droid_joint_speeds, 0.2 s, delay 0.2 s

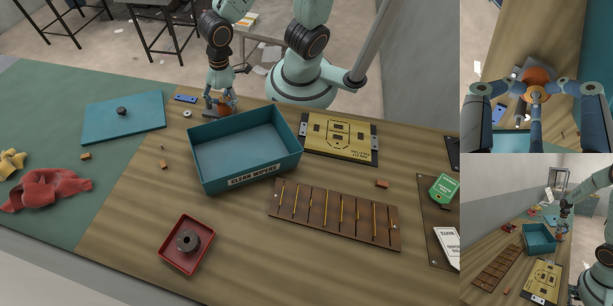R joints 24 -2 125 6 47 -44, 306 -136 68, 0 0 -100, 96 29 0, 31, tips 0 -25 132, 21 11 132, -19 11 132. Torso joints 167. Base. Camera 747 232 619, -42 -35 -84, -56 83 -6

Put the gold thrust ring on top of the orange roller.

[0.00, 0.00, 0.00, 0.00, 0.00, 0.00, 0.75, 0.000, -0.027, 0.005, 0.033, 0.018, 0.008, -0.029, 0.021, 0.008, 0.000, 0.000, 0.000, 0.00]
